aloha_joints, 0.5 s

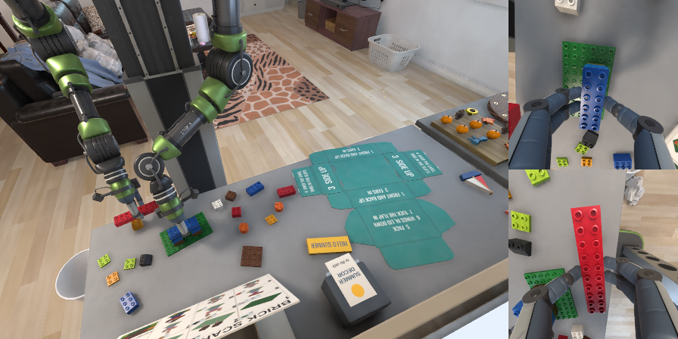R joints -13 -42 99 -5 -18 -174, 195 -199 76, 0 0 -100, -98 -19 0, 26, tips 0 -23 145, 12 21 146, -12 21 146. L joints -61 -1 71 -41 -67 -88, 304 -64 69, -4 0 -100, 96 26 -4, 26, tips 0 21 145, 12 -22 146, -12 -23 146. Torso joints 838. Base. Camera 757 78 735, -67 16 -73, 29 95 -6
[-1.072, -0.012, 1.243, -0.707, -1.167, -1.541, 0.21, 0.000, 0.021, 0.145, 0.012, -0.022, 0.146, -0.012, -0.023, 0.146, -0.228, -0.729, 1.732, -0.092, -0.306, -3.029, 0.21, 0.000, -0.023, 0.145, 0.012, 0.021, 0.146, -0.012, 0.021, 0.146, 0.838, 0.000, 0.000, 0.000]

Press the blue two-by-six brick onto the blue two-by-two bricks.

[-1.072, -0.002, 1.214, -0.713, -1.152, -1.527, 0.09, 0.000, 0.006, 0.140, 0.012, -0.008, 0.142, -0.012, -0.009, 0.142, -0.228, -0.729, 1.731, -0.092, -0.305, -3.029, 0.09, 0.000, -0.008, 0.140, 0.012, 0.009, 0.142, -0.012, 0.010, 0.142, 0.838, 0.000, 0.000, 0.000]
